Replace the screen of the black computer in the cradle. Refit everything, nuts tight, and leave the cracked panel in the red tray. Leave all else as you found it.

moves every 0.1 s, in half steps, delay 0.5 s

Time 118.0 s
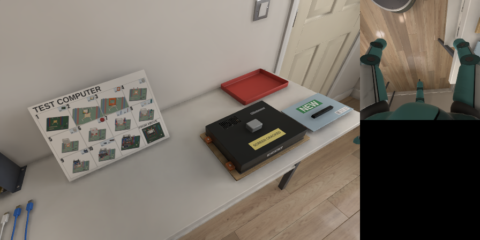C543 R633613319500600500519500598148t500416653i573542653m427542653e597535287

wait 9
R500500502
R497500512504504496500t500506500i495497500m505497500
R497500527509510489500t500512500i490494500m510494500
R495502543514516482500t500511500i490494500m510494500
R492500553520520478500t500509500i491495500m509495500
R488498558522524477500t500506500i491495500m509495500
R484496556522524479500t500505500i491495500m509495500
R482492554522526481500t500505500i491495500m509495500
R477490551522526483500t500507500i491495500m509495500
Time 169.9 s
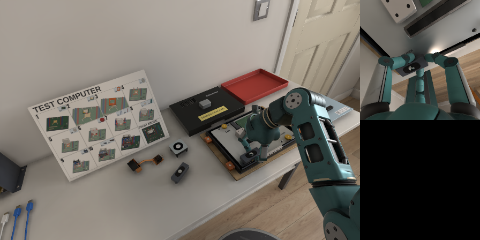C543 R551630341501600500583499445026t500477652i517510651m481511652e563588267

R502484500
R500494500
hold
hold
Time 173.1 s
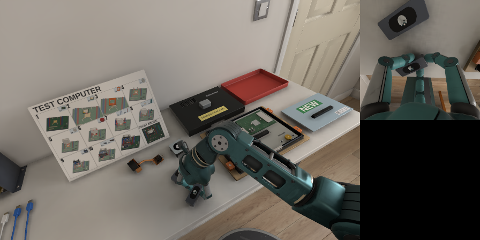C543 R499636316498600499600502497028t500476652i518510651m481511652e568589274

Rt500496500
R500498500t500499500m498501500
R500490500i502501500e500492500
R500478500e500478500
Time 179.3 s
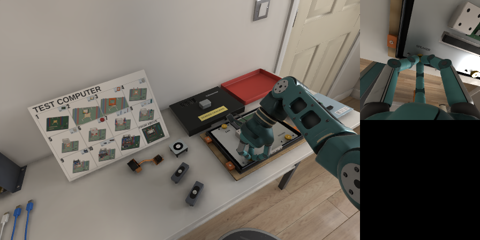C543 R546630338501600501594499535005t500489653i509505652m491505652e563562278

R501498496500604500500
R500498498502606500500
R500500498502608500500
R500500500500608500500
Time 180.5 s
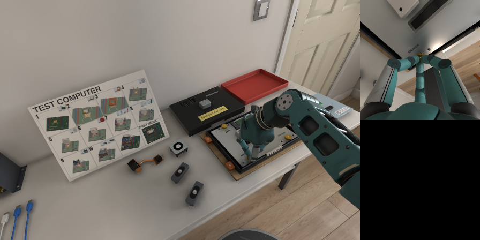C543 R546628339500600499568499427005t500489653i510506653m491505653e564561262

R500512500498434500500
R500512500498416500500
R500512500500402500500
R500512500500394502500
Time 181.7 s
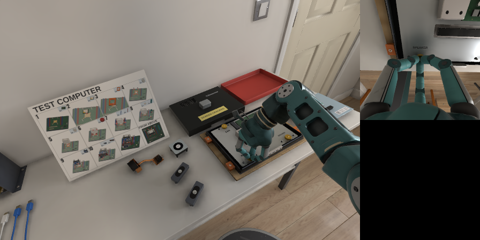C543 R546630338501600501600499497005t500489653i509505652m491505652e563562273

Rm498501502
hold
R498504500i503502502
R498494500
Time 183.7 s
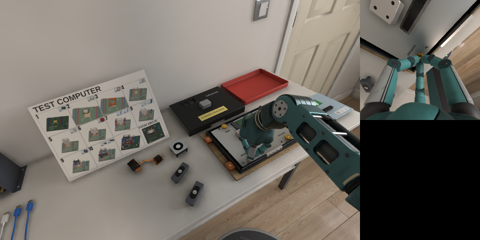C543 R546628339500600499550499413006t500489653i510506653m490506653e566560260

R500512500498408500500
R500512500500396500500
R500512500500392502500
R500512500500390502500
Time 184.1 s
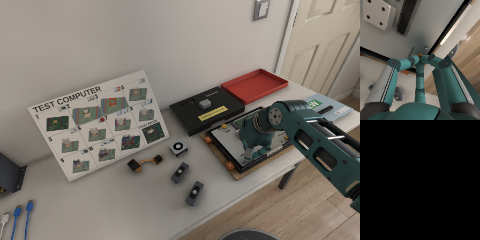C543 R546630339500600500548500412005t500489653i509505652m491505652e567560259

R500512500500390502500
R500512502498390502500i500500501
R500512502498390502500
R498508502498400502500m499500502
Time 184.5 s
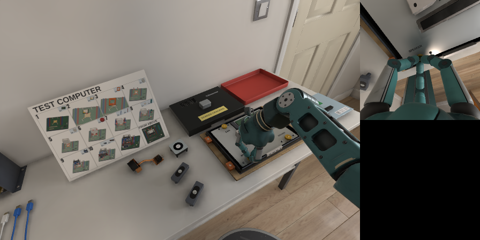C543 R546630338501600500591499460005t500489653i509505652m491505652e564561265

R498498500498438502500i501501502
R498490500498486502500
R500490500500542502500
R500494498500584500500i500500499
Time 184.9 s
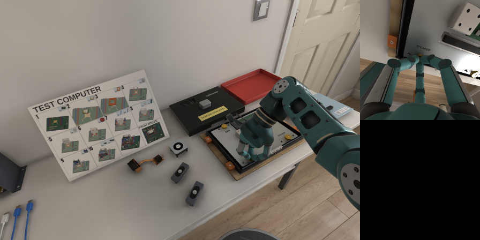C543 R546630339501600501594499535004t500489653i509505652m491505652e563562278

R501498496500602500500m500500499
R498498498500606500500
R500500500500606500500
R498500502502606500500
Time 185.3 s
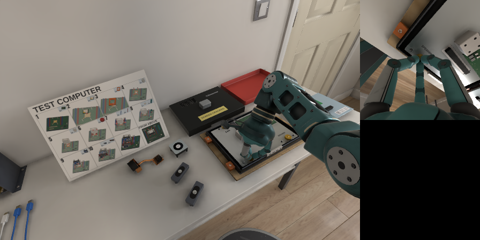C543 R546629339500600500579499562006t500489653i510506653m490506653e563562285

R500500500502606500500
R500500498502604500500
R500500498502594500500
R498500500502586500500
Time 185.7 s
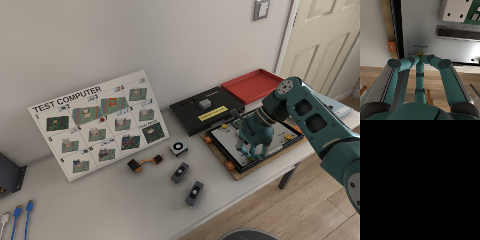C543 R546628338501600499600499493005t500489653i509505652m491505653e563562274

R498504502502566500500
R498516502502536500500
R500520500500496500500
R500514500498458500500
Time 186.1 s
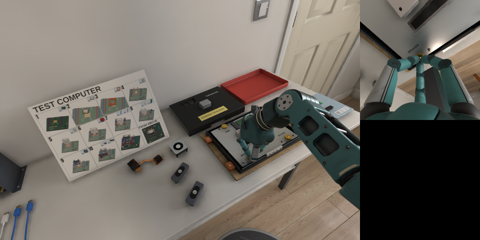C543 R546628338500600499568499427005t500489653i509505652m490506653e564561262

R502512500498434500500
R500512500500416500500i500500501
R500512500500402500500m500500501
R500512500500392500500
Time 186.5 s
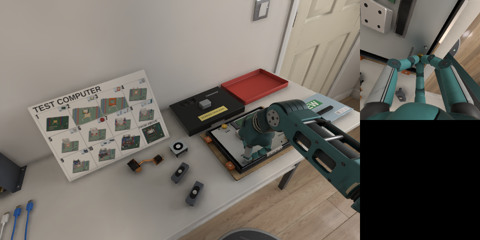C543 R546630339500600500537500407005t500489653i509505652m491505652e568560259

R500512502500390502500
R500512502498390502500
R500512502498390502500
R500512502498390502500
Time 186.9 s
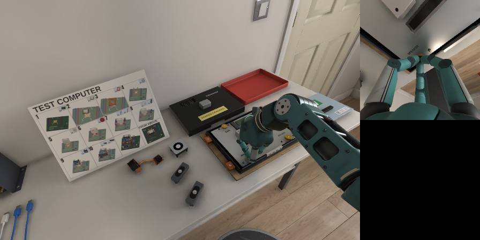C543 R546630338501600500576500435005t500489653i509505652m491505652e565560262

R500512502498392502500i501500502m500500502
R500512502498418502500
R498512502498458502500
hold
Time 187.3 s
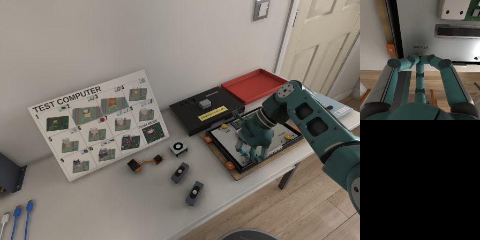C543 R546630338501600501600499497005t500489653i509505652m491505652e563562273

hold
R498502502
R498492502500506502500i502501501
R500490502500542502500
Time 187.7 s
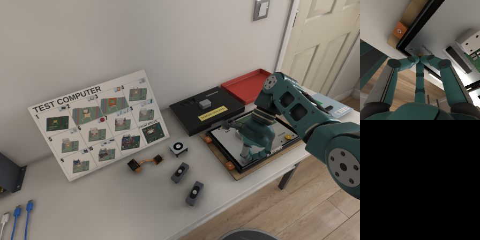C543 R546630338501600500578499563005t500489653i509505652m491505653e563562284

R500494500502580502500i500500499m500500499
R500498498502602502500
R500498498502606500500
R500498498500606500500
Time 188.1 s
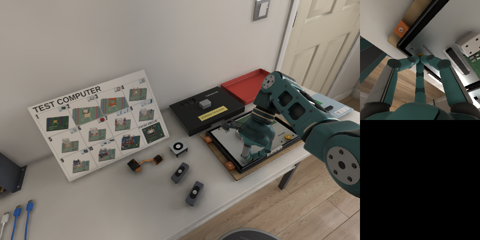C543 R546629338501600500575499567005t500489653i509505653m491505653e563562285

R498500500500606500500
R498502500502606500500
R500502500502604500500
R500500498502596500500
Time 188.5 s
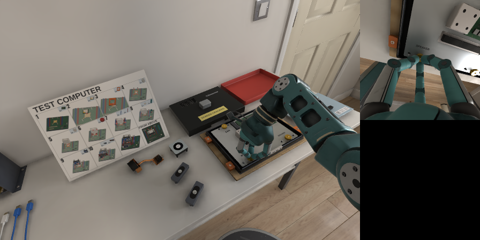C543 R546628339500600500597500524005t500489653i509505653m491505653e563562277

R500498500502586500500
R498502502502568500500
R498514502502538500500
R498522500500502500500
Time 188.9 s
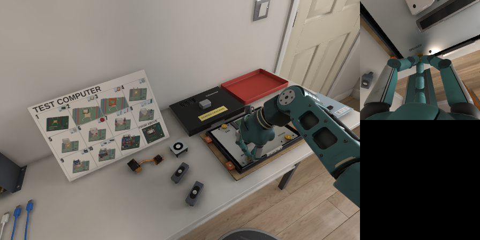C543 R546628338500600499581499441005t500489653i509505652m491505653e564561265

R500514498498462500500
R500512498498436500500
R500512500498418500500
R500512500500402500500
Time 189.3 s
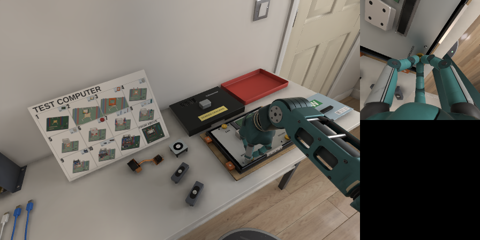C543 R546629339500600500538500408005t500489653i509505652m491505653e567560259

R500510500500392502500
R500510502500390502500m499501501
R500510502498390502500
R500510502498390502500i501500502m498501502
